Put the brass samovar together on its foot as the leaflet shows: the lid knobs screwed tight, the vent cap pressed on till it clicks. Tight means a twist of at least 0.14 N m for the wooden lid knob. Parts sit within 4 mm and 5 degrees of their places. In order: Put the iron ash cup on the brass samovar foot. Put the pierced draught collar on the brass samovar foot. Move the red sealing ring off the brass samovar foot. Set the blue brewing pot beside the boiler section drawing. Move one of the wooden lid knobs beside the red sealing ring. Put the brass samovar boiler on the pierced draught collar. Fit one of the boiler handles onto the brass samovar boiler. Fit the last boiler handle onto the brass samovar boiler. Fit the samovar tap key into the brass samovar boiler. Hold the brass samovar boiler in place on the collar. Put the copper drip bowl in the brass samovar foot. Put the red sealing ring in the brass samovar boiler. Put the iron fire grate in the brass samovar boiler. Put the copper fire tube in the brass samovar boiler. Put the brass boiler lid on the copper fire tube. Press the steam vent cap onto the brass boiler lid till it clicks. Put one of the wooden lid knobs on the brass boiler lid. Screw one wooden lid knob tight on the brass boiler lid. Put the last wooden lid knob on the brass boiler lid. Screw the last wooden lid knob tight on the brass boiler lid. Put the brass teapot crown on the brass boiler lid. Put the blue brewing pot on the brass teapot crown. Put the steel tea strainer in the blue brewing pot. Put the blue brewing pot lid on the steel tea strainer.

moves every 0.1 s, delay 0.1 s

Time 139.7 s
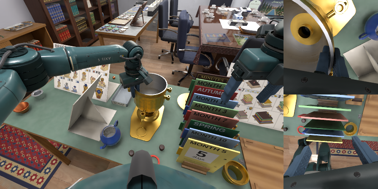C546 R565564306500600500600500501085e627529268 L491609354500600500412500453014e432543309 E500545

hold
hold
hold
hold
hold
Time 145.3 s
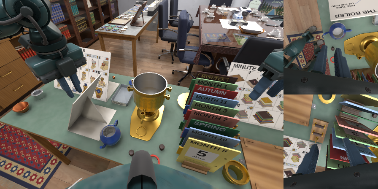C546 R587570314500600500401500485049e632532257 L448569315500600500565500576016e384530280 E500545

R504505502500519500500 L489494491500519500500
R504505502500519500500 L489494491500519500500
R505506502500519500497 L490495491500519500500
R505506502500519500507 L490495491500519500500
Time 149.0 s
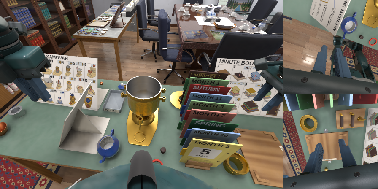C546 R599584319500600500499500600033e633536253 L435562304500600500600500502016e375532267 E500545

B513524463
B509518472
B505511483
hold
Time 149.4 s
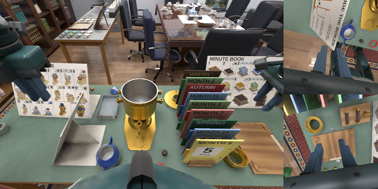C546 R599584319500600500499500600033e634536253 L435562304500600500600500502016e375532267 E500545

hold
hold
hold
hold
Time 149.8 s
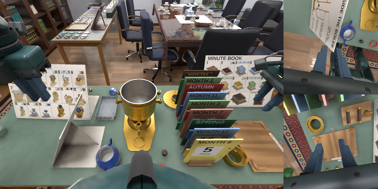C546 R599584319500600500499500600033e633536253 L435562304500600500600500502016e375532267 E500545

R504504502
R511509504
R521517508
R529523512
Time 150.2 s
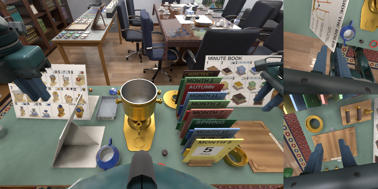C546 R601586320500600500499500600033e634536253 L435562304500600500600500502016e375532267 E500545

R534529516
R533534518
R521540520
R505543522
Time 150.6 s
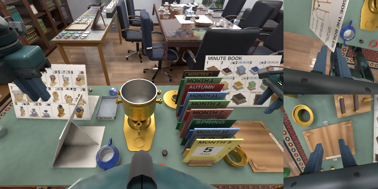C546 R614598326500600499499501600033e633538255 L435562304500600500600500502016e375532267 E500545

R486541521
R471536519501500499500
R464531516e488503529
R466527514e487505526
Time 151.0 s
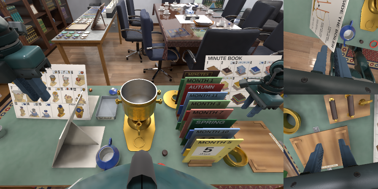C546 R610615335500600499499501600033e629542265 L435562304500600500600500502016e375532267 E500545

R475518511e490505519
R484512506
R493505502
hold
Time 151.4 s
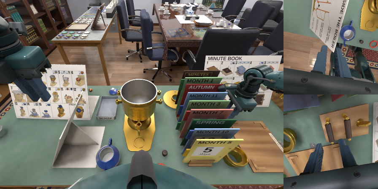C546 R598624339500600500499500600033e625543274 L435562304500600500600500502016e375532267 E500545

hold
hold
R500504500
R499510500
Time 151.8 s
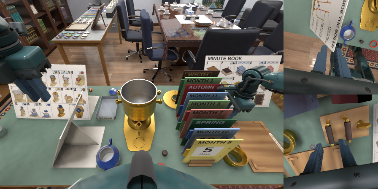C546 R598624339500600500499500600033e625544274 L435563304500600500600500502016e375532267 E500545

R498518500
R499523499
R499524499
R500521500
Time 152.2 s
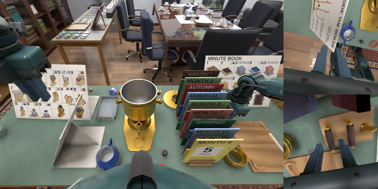C546 R597632339500600500499500600033e624546275 L435562304500600500600500502016e375532267 E500545

R500516500
R500511500
R500506500
hold
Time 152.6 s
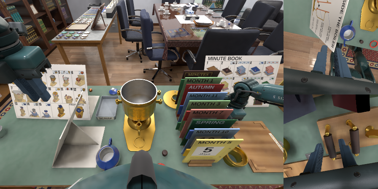C546 R597639339500600500499500600033e622549277 L435562304500600500600500502016e375532267 E500545

hold
hold
R500500500500501500467
hold
hold
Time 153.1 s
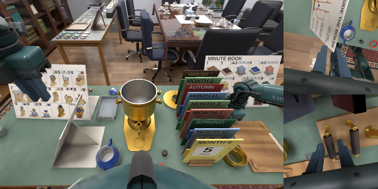C546 R597639339500600500500500600019e622549277 L435562304500600500600500502016e375532267 E500545

hold
hold
hold
R500496500
R500490500
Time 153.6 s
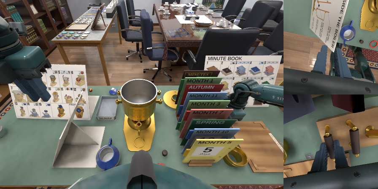C546 R597639339500600500500500600015e622549277 L435562304500600500600500502016e375532267 E500545

R500481500
R500473500
R500472500
R500478499
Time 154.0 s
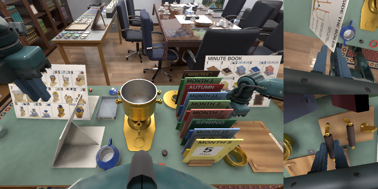C546 R597630339500600500499500600015e624547275 L435562304500600500600500502016e375532267 E500545

R500486499
hold
hold
hold
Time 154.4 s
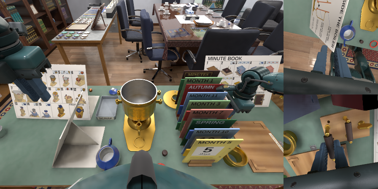C546 R597625339500600500500500600015e625545274 L435562304500600500600500502016e375532267 E500545

R501494498500496500500
R503487495500491500500
R506479492500487500500
R508474488500483500500
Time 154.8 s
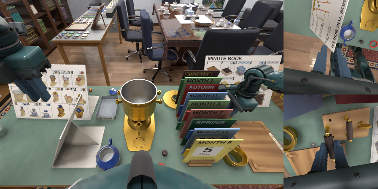C546 R598621337500600500491500600015e626544272 L435562304500600500600500502016e375532267 E500545

R508471487500481500500
R508471487500481500500
R508471488499481500500
R508471488499481500500
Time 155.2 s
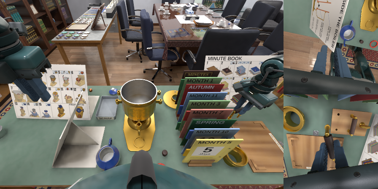C546 R602609332500600501464499593015e630541265 L435562304500600500600500502016e375532267 E500545

R508470488500481500500
R506468488500482500500
R503463489499482500500
R498458491499484500500e501490493
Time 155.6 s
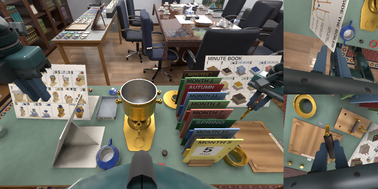C546 R605596327500600500440500580015e632538258 L435562304500600500600500502016e375532267 E500545

R488454495500489500500e499488501
R479452501e495485512
R471455507499502500500
R466459511499507500500
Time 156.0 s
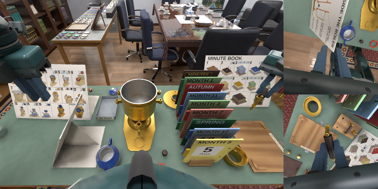C546 R597574327500600500431500572015e631532261 L435562304500600500600500502016e375532267 E500545

R461465514500507500500
R457469516
R453475517500500501500
R451481518500497500500
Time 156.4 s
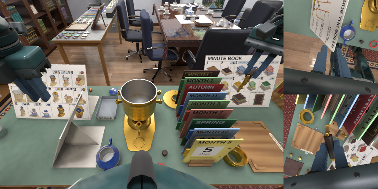C546 R582561332501600500435500576015e625526271 L435562304500600500600500502016e375532267 E500545

R450487520500493500500
R449491520500490500500e468485532
R449493520500490501500
R449493520501489500500
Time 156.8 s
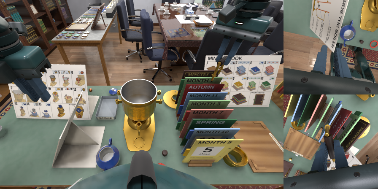C546 R560556340501600499427501569015e612519286 L435562304500600500600500502016e375532267 E500545

R449496520501488500500
R450500519501487500500
R454508516500485501500
R459517512500483501500
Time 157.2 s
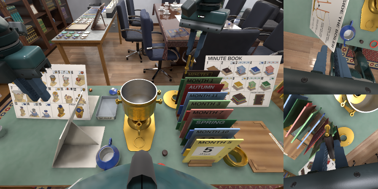C546 R539555348501600500416501554015e595516298 L435562304500600500600500502016e375532267 E500545

R468527508501482500500
R476533505501482500500
R482537501500481500500
R485539500500481500500
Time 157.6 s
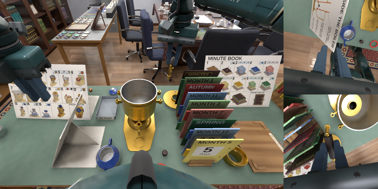C546 R525569351500600500404500527015e583522305 L435562304500600500600500502016e375532267 E500545

R486540499501481500500
R487537499501483500500
R490528499500487500500
R494518499500491501500
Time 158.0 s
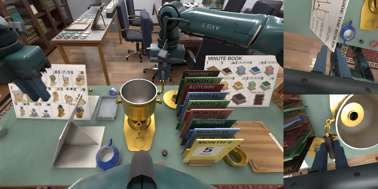C546 R520583350500600501400500504015e581529307 L435562304500600500600500502016e375532267 E500545

R497509499
R500503500500499500500
R500500500
hold
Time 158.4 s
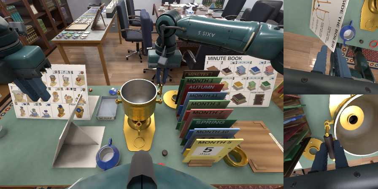C546 R519587350500600501400500498015e581531308 L435562304500600500600500502016e375532267 E500545

R500500500
R502502501
R503505502500499500500
R503507502
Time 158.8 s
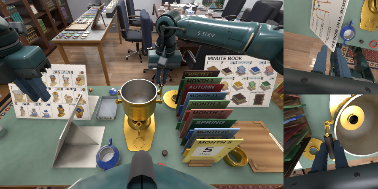C546 R519588350500600500400500498015e581532308 L435562304500600500600500502016e375532267 E500545

R501508501
R500505500
hold
hold
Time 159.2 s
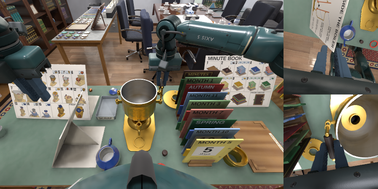C546 R519590350500600500400500497015e581533308 L435562304500600500600500502016e375532267 E500545

R500502500500500501500
R500504500
R501505500
R501505500
R500505500
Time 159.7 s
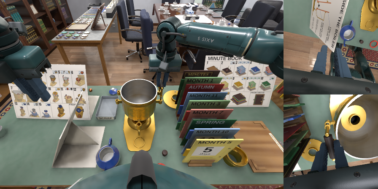C546 R520591350499600501400499497015e582534308 L435562304500600500600500502016e375532267 E500545

R500503500
R500502500
hold
hold
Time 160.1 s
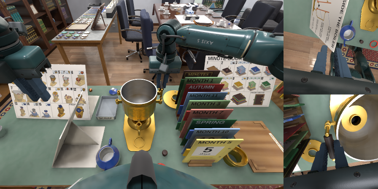C546 R520593350499600500400499497015e582535308 L435562304500600500600500502016e375532267 E500545

hold
R500501500
R500503500
R500506500
R500506500
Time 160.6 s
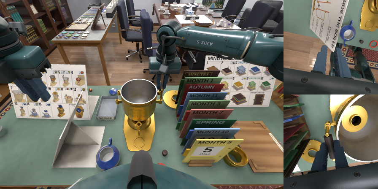C546 R520594350499600500400499497015e582535308 L435562304500600500600500502016e375532267 E500545

R500506500
R500505500
hold
hold
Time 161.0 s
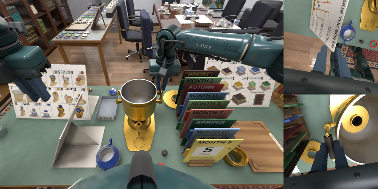C546 R520596350499600500400499497015e582536308 L435562304500600500600500502016e375532267 E500545

hold
R500500500500500500514
hold
hold
hold
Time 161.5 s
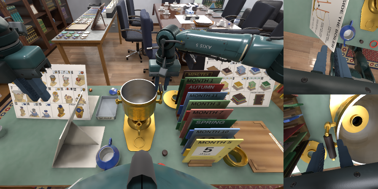C546 R520596350499600500400499497029e582536308 L435562304500600500600500502016e375532267 E500545

hold
hold
R500493500
R500485500e500489499
R500473500500501500500
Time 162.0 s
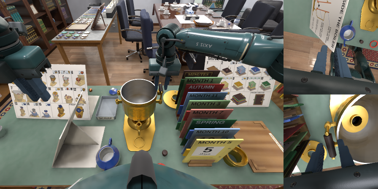C546 R520593350499600500400499497029e582534308 L435562304500600500600500502016e375532267 E500545

R500462499500503500500
R501452499500506500500
R504450498499509500500
R515459495499513500500
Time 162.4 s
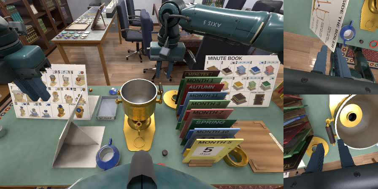C546 R520577350499600501400499504029e582527307 L435562304500600500600500502016e375532267 E500545

R528472492500517500500
R539486489500518500500
R543495488500518500500
R543499487499519500500
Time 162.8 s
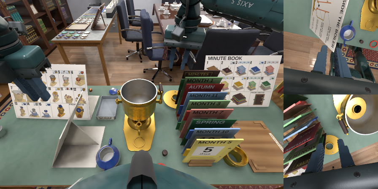C546 R535567346499600501405499531029e594522300 L435562304500600500600500502016e375532267 E500545

R543500487499519500500
R544501487499518500500
R545501488500518499505
R544500488500519499500
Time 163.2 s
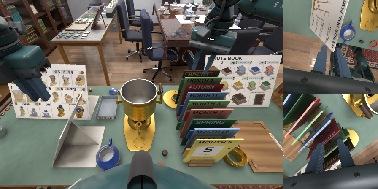C546 R552567341499600500415499553029e605523293 L435562304500600500600500502016e375532267 E500545

R544500487500519500497e527503473
R544501487499518500500e525503472
R544503487499518500500e523505472
R543506487499518500500
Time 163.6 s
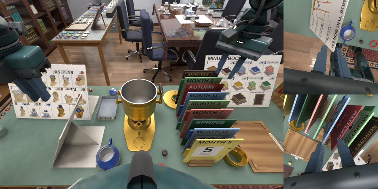C546 R571567336499600500433499574030e618525282 L435562304500600500600500502016e375532267 E500545

R543510487500519500500
R543515488500519499500
R542520488500518499504
R541526488499518500500
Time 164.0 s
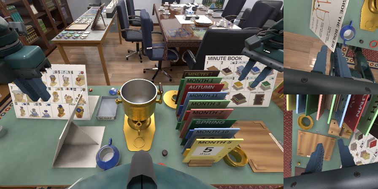C546 R589572331500600501456499590030e627529269 L435562304500600500600500502016e375532267 E500545

R540531488499518500500
R538535489500517500500
R536537490500516499500
R534536490500515499500
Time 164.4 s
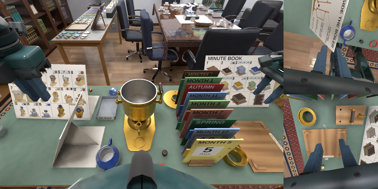C546 R606586326500600500481500598034e632535258 L435562304500600500600500502016e375532267 E500545

R530532491500514500500
R522524494500510500503
R513515496500506500500
R506506498500503499495
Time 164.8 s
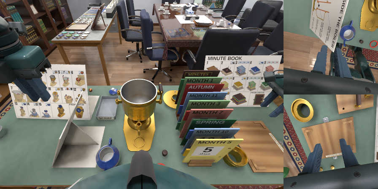C546 R617598323500600500498500600037e634539251 L435562304500600500600500502016e375532267 E500545

hold
R500500500500500500500
hold
hold
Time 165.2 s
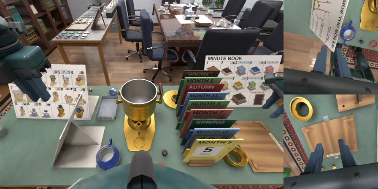C546 R618599323500600500500500600032e634539250 L435562304500600500600500502016e375532267 E500545

hold
B501502500
B503508501
B505516501
B508524501
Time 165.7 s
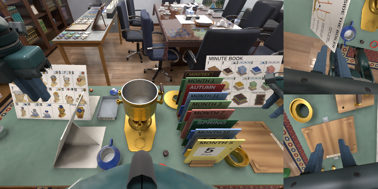C546 R618599323500600500500500600032e634539250 L435562304500600500600500502016e374532267 E500545

B510529502
B510530502
B509528502
B508524501
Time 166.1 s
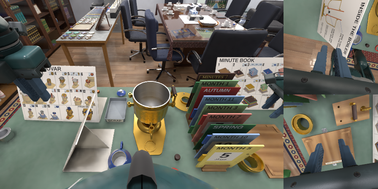C546 R618599323500600500500500600032e635539250 L435562304500600500600500502016e375532267 E500545

B506517501
hold
hold
hold
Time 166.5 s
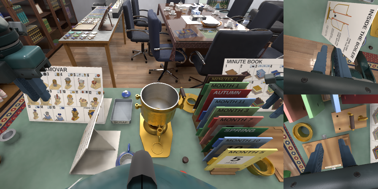C546 R618599323500600500500500600032e635539250 L435563304500600500600500502016e375532267 E500545

R501500500
hold
hold
hold
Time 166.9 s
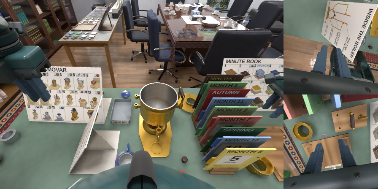C546 R618599323500600500500500600032e634539250 L435562304500600500600500502016e375532267 E500545

R505503502
R510506505
R520512509
R528518513
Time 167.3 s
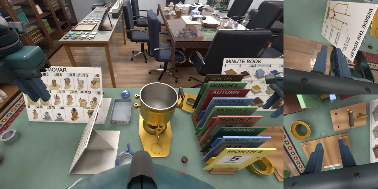C546 R621601325500600500500500600032e634539251 L435562304500600500600500502016e375532267 E500545

R530525519
R525530523
R505532526
R484531526
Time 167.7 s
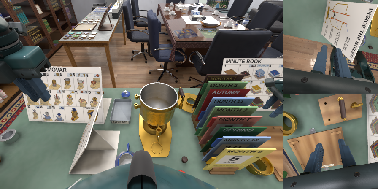C546 R632612333500600499500501600032e632541259 L435562304500600500600500502016e375532267 E500545

R472526523
R470521518
R477515513
R486509508
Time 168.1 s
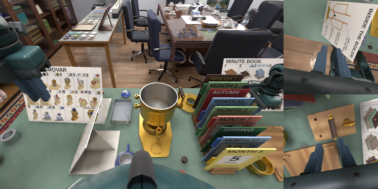C546 R620623342500600499500501600032e626545272 L435562304500600500600500502016e375532267 E500545

R494504503
hold
R500500500
hold
R500501500
